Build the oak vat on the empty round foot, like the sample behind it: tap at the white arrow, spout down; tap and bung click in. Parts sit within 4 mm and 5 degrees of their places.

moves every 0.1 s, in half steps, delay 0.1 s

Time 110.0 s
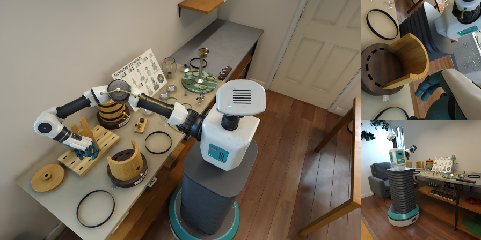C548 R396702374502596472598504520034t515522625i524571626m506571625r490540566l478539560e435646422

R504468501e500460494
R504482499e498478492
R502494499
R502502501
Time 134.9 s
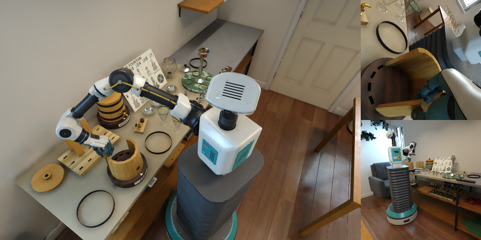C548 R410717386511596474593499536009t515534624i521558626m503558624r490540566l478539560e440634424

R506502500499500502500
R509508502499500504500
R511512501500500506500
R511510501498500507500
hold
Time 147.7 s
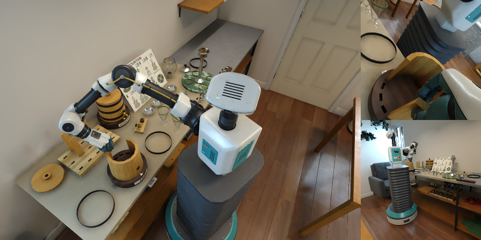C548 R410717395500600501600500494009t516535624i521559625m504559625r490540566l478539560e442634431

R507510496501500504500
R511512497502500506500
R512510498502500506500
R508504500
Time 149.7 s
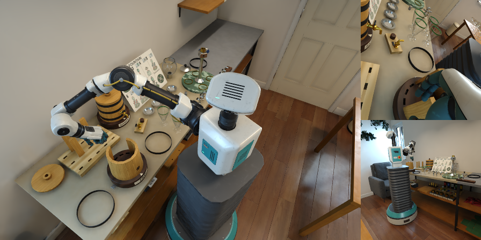C548 R396711400491600498578508562034t515522624i523571625m506571625r490540566l478539560e442628419

R464500513500444506500
R463498515499442504500
R463500515501442504500
R463500515501442504500
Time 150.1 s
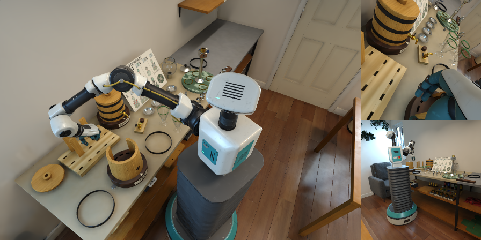C548 R388712403490599494547510588034t515522624i523571625m506571625r490540566l478539560e443627418

R464500513502442506500
R465498515502442506500
R465498515501442504500
R463500515499444504500
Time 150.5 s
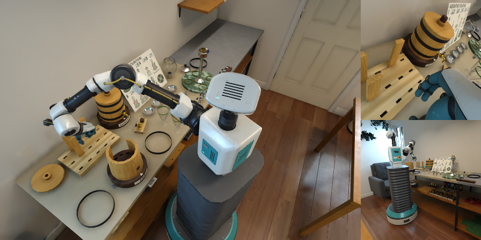C548 R380712406490599491507510599034t515522624i523571625m506571625r490540566l478539560e444626421

R462500513499444504500
R462500513500442506500
R465498515502442506500
R465498515501442504500
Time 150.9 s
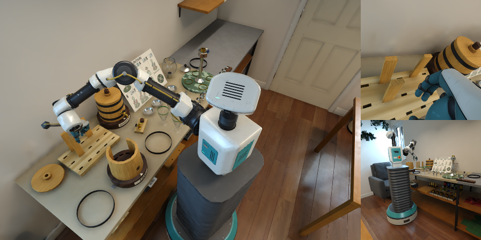C548 R372713409492599487467510594034t515522624i523571625m506571625r490540566l478539560e445626428

R462500513501444504500
R462500513500444506500
R462500513500444506500
R467502514499450504500
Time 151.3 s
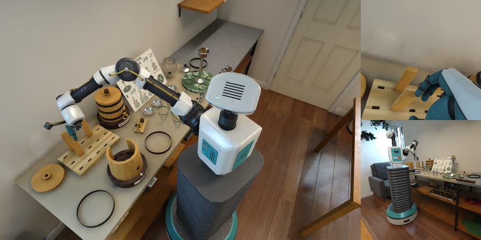C548 R363714411495599484432508573034t515522624i523571625m506571625r490540566l478539560e446630436

R472506512501456504500
R480514508501466504500
R487518504501476502500
R494514502501486502500
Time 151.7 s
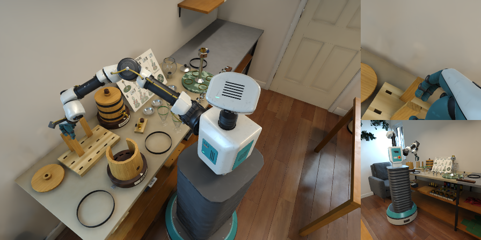C548 R358717413498599484416507554034t515522624i523571625m506571625r490540566l478539560e445634441

hold
hold
hold
hold
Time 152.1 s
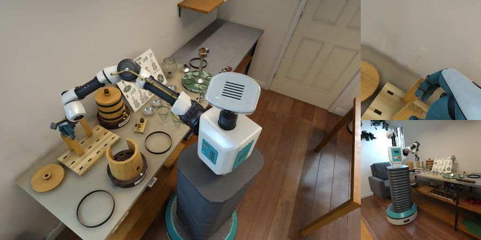C548 R358718413497599484415506552034t515522624i523571625m506571625r490540566l478539560e445635441

hold
R504496499
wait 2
R506512498499500498500
R506530498
R504538499
R504530499
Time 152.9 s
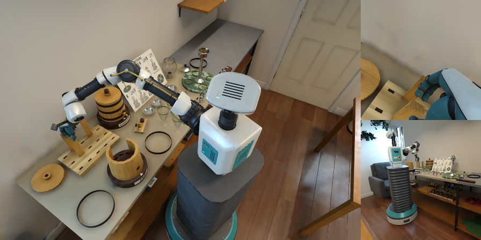C548 R358722413499599484415507552034t515522624i523571625m506571625r490540566l478539560e444637440

R504516499498502501500
hold
R504496501
hold
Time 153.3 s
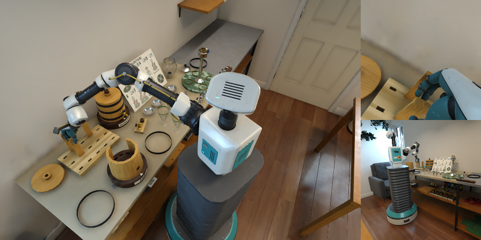C548 R358726413498599483415507552034t515522624i523571625m506571625r490540566l478539560e443637439

Rt500506500i498492500m498492500
Rt501513501i498490501m498487500
Ri498489500
Rt501507500
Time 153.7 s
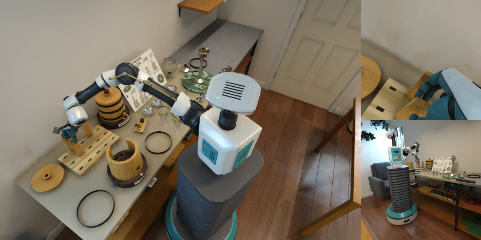C548 R358726413498599483415508552017t516530625i522563626m504562625r490540566l478539560e443638439

hold
Rt500504499i500497500m500497500
Rt500506498i500496499m500496499
Rt500508498i500495499m500496499
Rt500510497i500494498m500496498
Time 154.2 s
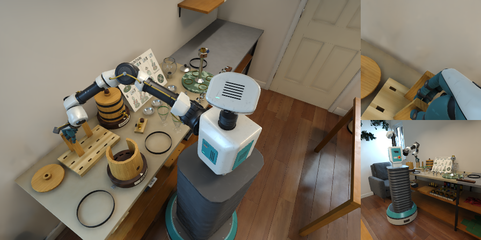C548 R358726413498599483415507552010t516533625i521559626m504558626r490540566l478539560e443638439

Rt500511496
Rt500513496i499494497m500496497
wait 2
R504476501
R504456501
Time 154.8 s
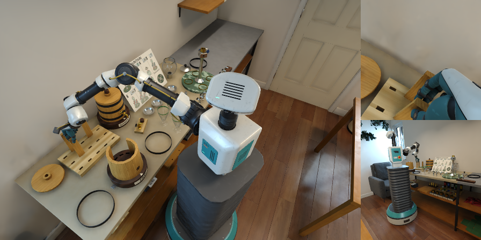C548 R358726413498599483415508552009t516535624i521559625m503559625r490540566l478539560e444637440

R506440500501506502500
R510440499502516501500
R514448498502534499500
R520460498500550500500
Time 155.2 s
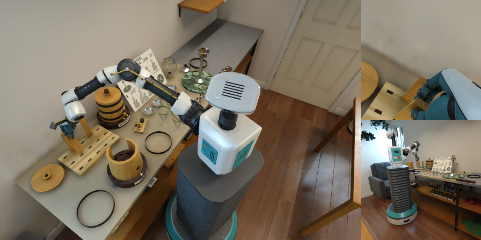C548 R359715413496599484419506559009t516535624i521559625m503559625r490540566l478539560e446632439

R527472498500560500500
R532478496500562500500
R535484498502562499500
R537486497500562500500
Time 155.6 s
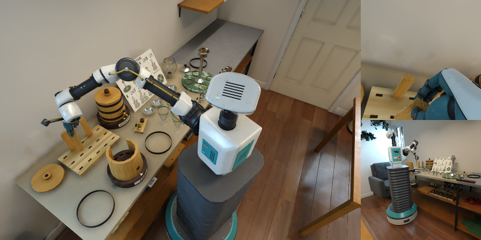C548 R363710413491599486445507583009t516535624i521559625m503559625r490540566l478539560e446628433

R539490497500560500500
R539494497500560500500
R538496495500562500500
R538496495499562498500
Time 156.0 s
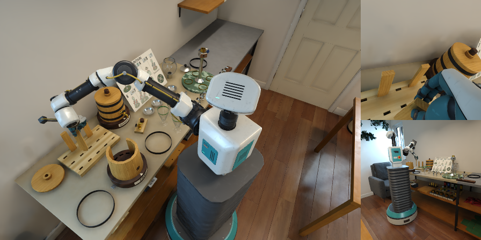C548 R370709413486599491485507599009t516535624i521559625m503559625r490540566l478539560e445626426

R540496494499562498500
R538496495500560500500
R538496495500560500500
R538496495500560500500
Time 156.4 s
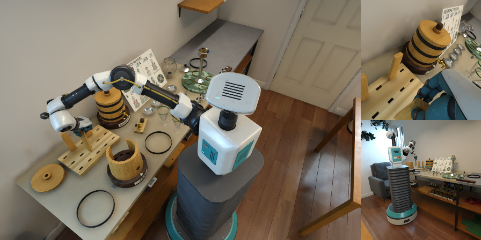C548 R377709412483599498530507595009t516535624i521559625m503559625r490540566l478539560e443628420

R538496495500562500500
R538496495500562500500
R538496495500562500500
R538496493500562500500
